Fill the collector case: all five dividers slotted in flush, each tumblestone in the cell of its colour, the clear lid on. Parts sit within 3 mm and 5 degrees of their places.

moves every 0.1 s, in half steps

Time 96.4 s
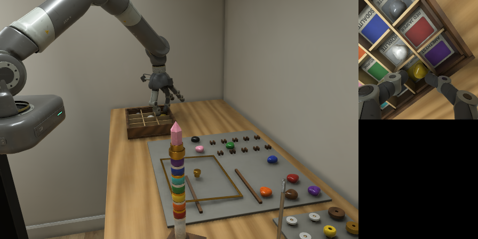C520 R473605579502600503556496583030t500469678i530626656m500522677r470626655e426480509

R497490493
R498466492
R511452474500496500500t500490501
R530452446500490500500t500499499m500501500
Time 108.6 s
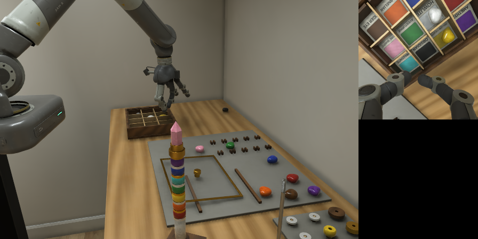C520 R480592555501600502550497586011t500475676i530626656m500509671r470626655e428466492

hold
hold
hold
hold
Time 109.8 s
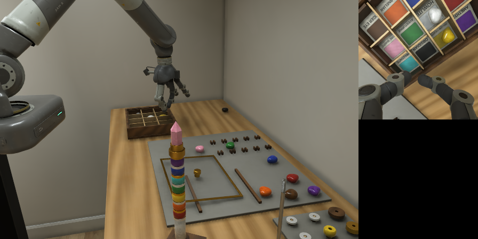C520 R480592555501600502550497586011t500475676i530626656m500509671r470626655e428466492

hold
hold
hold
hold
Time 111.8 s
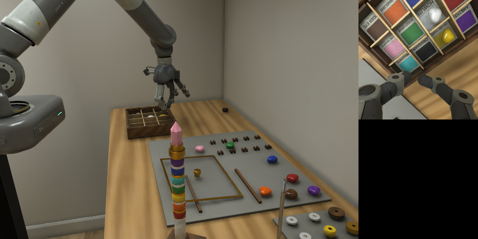C520 R480592555501600502550497586011t500475676i530626656m500509671r470626655e428466492

hold
hold
hold
R510500485500498500500t500493500i500499501m500520507r500498502
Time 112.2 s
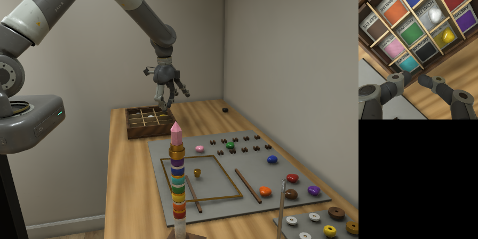C520 R481592555501600502550497587011t500475676i530626656m500510671r470626655e428466492

R525502467500494500500t500490500m500523507
R545502446498490499500
R558502430499488497500
R562502424501488498500
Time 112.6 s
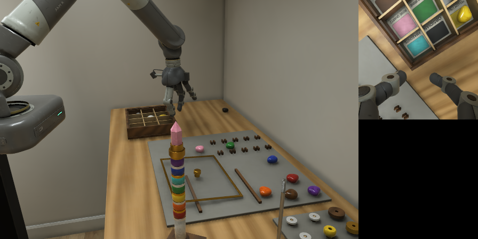C520 R491593542503600502543497590042t500466676i530625657m500531678r470624657e431465486

R564502418498488499500
R567502417498488499500
R566502419499488497500
R565502416499486497500
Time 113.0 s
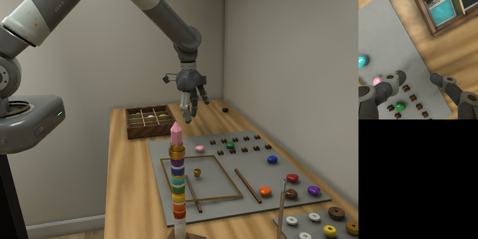C520 R506593523504600502534497594043t500466676i530625657m500532678r470624657e438466477

R564502418499486497500
R566502419499488497500
R567500420499488497500
R566500419498488499500
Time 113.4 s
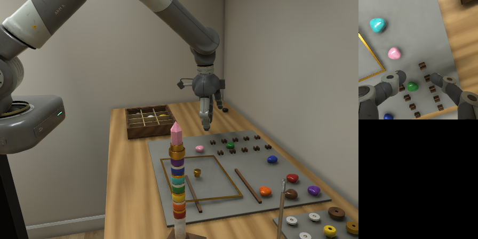C520 R521594505505600502524497597043t500466676i530625657m500532678r470624657e444468467

R566502419498486499500
R566502419499486497500
R566502419501488496500
R566500419499488497500
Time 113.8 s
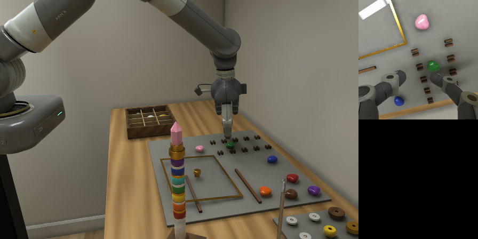C520 R534594489506600502514497599043t500466676i530625657m500532678r470624657e451473458

R566502419499488497500
R566502419498488496500
R566502419498486496500
R566502419499486497500
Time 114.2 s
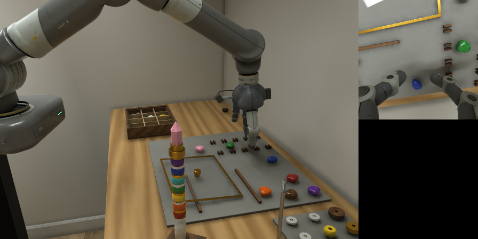C520 R550594468507600502502498600043t500466676i530625657m500532678r470624657e457481449

R567502417499488497500
R566502419501488496500
R564504421501488496500
R563510422499488497500
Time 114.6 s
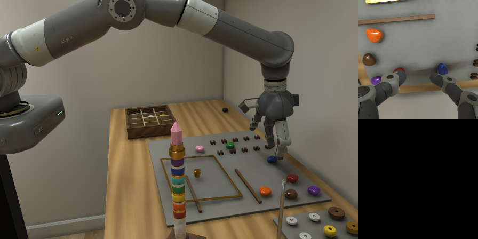C520 R565595450509600503493497600043t500466676i530625657m500532678r470624657e464494440

R558516430499488497500
R540522452499492497500
R522524471499496497500
R511514488
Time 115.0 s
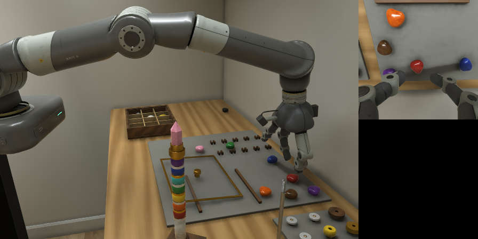C520 R573600440509599504487497599043t500466676i530625657m500532678r470624657e469510437

hold
hold
hold
R501518503
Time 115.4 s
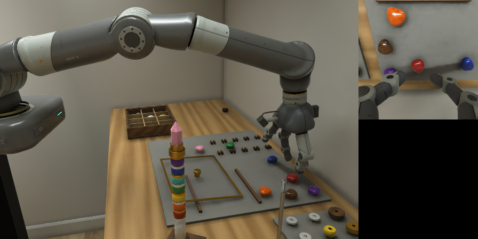C520 R573600440510599504487498599043t500466676i530625657m500532678r470624657e469511437

R501534503
R502542501
R500540500
R499536502
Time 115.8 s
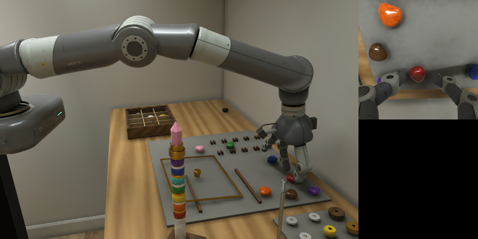C520 R573610441510599504487498599043t500466676i530625657m500532678r470624657e470515437

R500526500
R500514500
hold
hold
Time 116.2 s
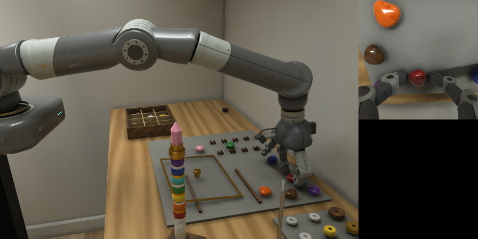C520 R573612441510599504487498599043t500466676i530625657m500532678r470624657e471517437

hold
Rt500499500
Ri500501499m500492501r500502498
Rm500486496
Rt500512500m500486496
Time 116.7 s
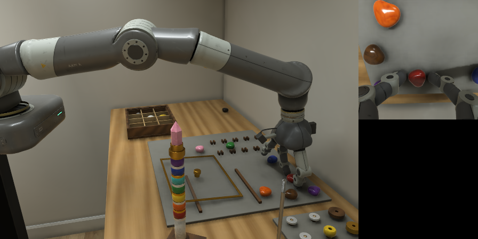C520 R573612441510599504487498599037t500465676i530626656m500525678r470626656e471517437

Rt500513500m500487495
Rt500512500m500487495
hold
Rm500487495
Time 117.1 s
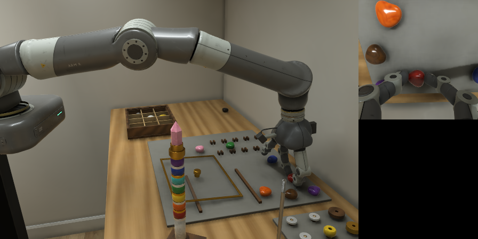C520 R573612440510599503487498599027t500470678i530626656m500520675r470626655e471517437

hold
hold
Rt500510498
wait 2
R499496502
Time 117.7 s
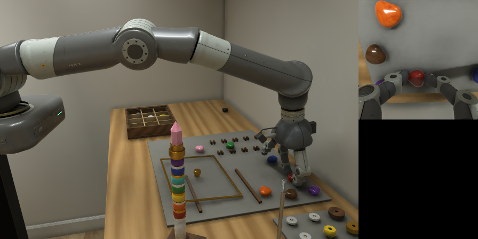C520 R573612441510599503487498599026t500470678i530626656m500519675r470626655e471517437

R499488502
R500478500
R501474498
R500482500
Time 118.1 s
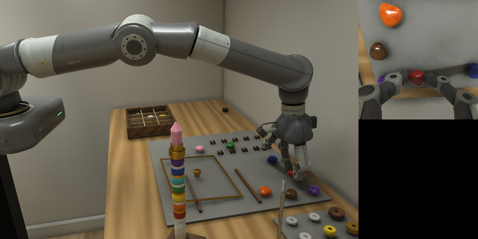C520 R573607441510599504487498599026t500470678i530626656m500519675r470626655e470515437

R500494500
hold
hold
R499476502
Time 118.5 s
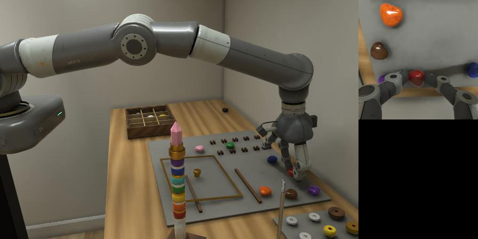C520 R573607441510599504487498599026t500470678i530626656m500519675r470626655e470514437

R494454508500504500500
R476446532500514500500
R454456556501524503500
R440466573499530502500
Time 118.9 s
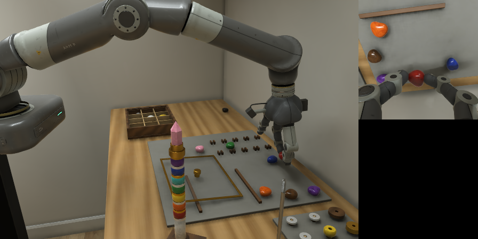C520 R568597448510599503498497600026t500470678i530626656m500519675r470626655e466500439

R436480579499534502500
R436490582501536503500
R435496584501536503500
R434496581499536502500
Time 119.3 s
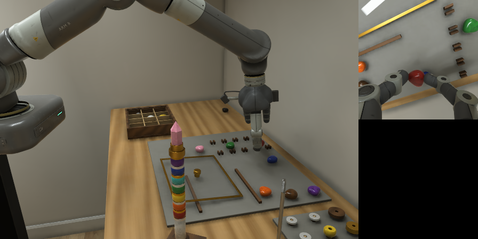C520 R551594468510600499528498596026t500470678i530626656m500519675r470626655e459483449

R435496584500536500500
R436496582502536501500
R434498581501536503500
R434498581501536503500
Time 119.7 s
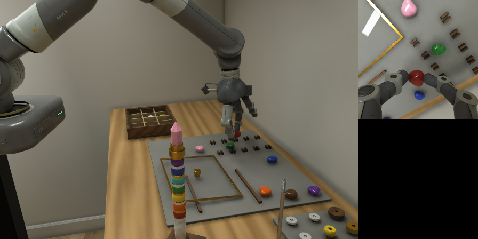C520 R537594487509600497554497584026t500470678i530626656m500519675r470626655e451474461

R435498584501536503500
R436496582499536502500
R436496582499536502500
R435496584502536501500
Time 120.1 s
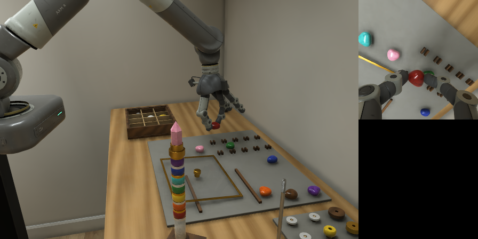C520 R522593505507600495576498565026t500470678i530626656m500519675r470626655e443470473

R434498581502536501500
R436498582501534503500
R436498582501536503500
R436498582500536500500
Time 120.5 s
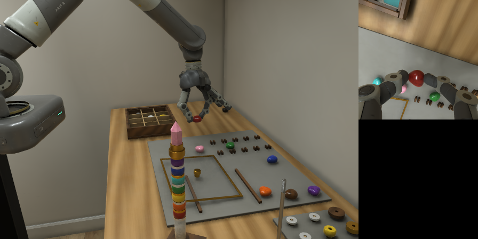C520 R508593524505600494591498541026t500470678i530626656m500519675r470626655e436468484

R436498579500534500500
R434498581502534501500
R436498582502536501500
R436498582502536501500
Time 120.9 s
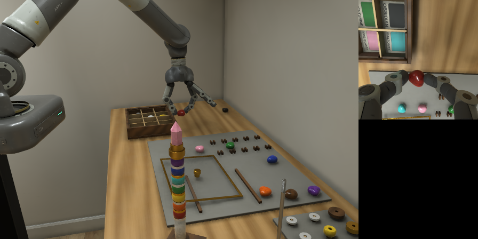C520 R493592542503600494599498515026t500471678i530626656m500519675r470626655e428468495

R434498581500536500500
R434496581500536500500
R433496583502536501500
R436498582502536501500
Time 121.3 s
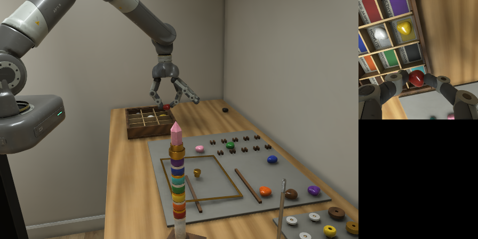C520 R478592561501600494599499486026t500471678i530626656m500519675r470626655e420470504

R437500581502536501500
R436500582500534500500
R436502582501534498500
R436512579503536499500
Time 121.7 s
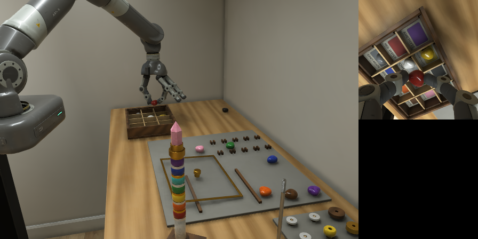C520 R464592579499600494591498459026t500471678i530626656m500519675r470626655e412475514

R438522576503534499500
R456538557500524500500
R475550533500514500500
R491546513
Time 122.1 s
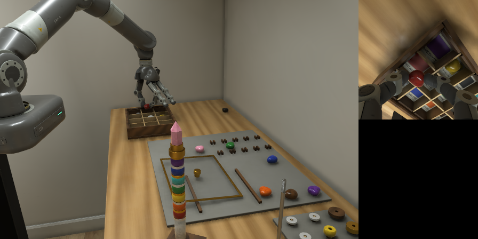C520 R456600590498600494583498445026t500471678i530626656m500519675r470626655e408484523

R497532501
R498516499503500499500
R499508502
hold
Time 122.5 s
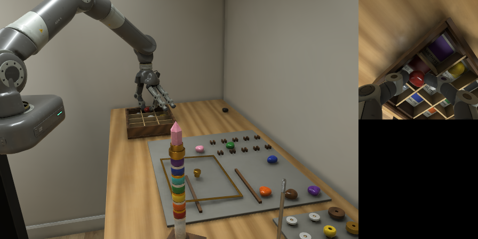C520 R455604590498600495583499445025t500471678i530626656m500520675r470626655e408485523

hold
hold
R498502499
hold
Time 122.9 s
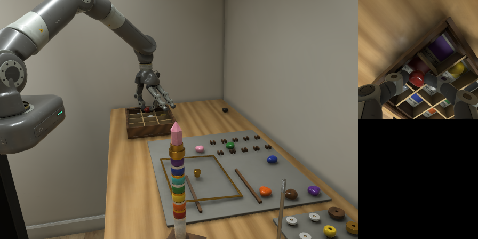C520 R455605590498600495583499445025t500471678i530626656m500520675r470626655e408485523

hold
hold
hold
R500486500
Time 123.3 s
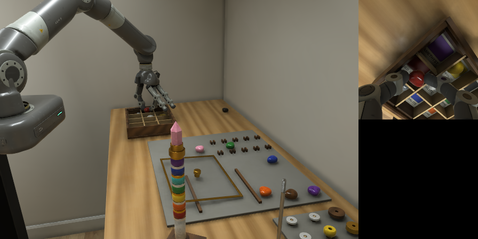C520 R455604590498600495583499445025t500471678i530626656m500520675r470626655e408485523

R501476503
R499494504
R501518503
R501520503
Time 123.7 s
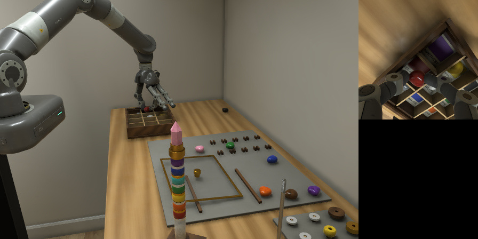C520 R455604591498600495583499445025t500471678i530626656m500520675r470626655e408486524

R499506502500502500500
R499502502
hold
hold
